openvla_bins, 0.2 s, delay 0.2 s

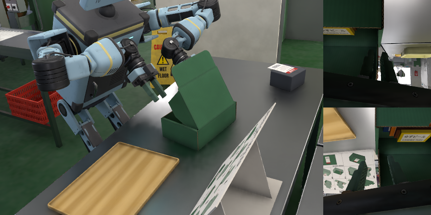R -9 -41 1200, 59 80 -9, 53 -31 79, 41. L 170 -102 1362, 65 72 -24, 73 -51 45, 15. Base. Camera 710, -8 -87 -48

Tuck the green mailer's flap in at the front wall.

135 96 122 110 80 132 135 129 130 129 147 167 115 22 128 128 128
